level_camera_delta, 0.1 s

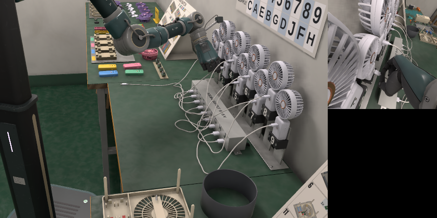R 245 544 1250, 41 90 17, 18 10 -98, 0, tips 17 38 107, 19 52 109, 7 45 62, -10 43 56, -22 42 51. Base. Camera 1470, 2 51 86, 100 -4 0

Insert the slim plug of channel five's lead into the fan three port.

R502494501500500500500t502513493i504486490m500500500r500501499l500500500 B500500500
